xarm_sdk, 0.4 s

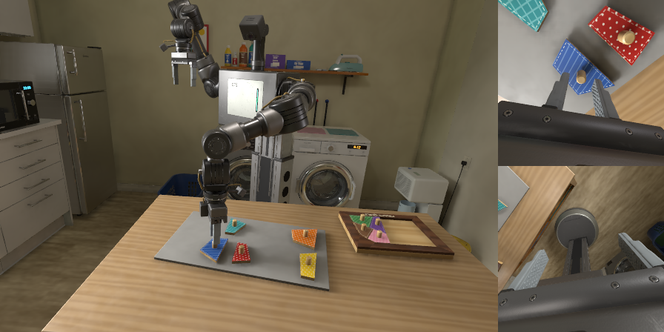R 360 -140 473, 0 0 -100, 0 -100 0, 110. L 614 338 58, 0 0 -100, 52 86 0, 36. Base. Camera 1127 900 543, -72 -62 -32, -66 75 5
right.set_servo_cartesian([359.8, -139.9, 473.4, -180.0, 0.0, 0.0])
right.set_gripper_position(850)
left.set_servo_cartesian([613.7, 337.8, 58.0, 180.0, 0.2, 149.0])
left.set_gripper_position(281)
base.move(0.0, 0.0, 0.0)

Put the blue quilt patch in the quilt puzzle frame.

right.set_servo_cartesian([360.1, -140.0, 473.3, -180.0, 0.1, 0.1])
left.set_servo_cartesian([613.9, 338.1, 36.2, 180.0, 0.2, 149.0])
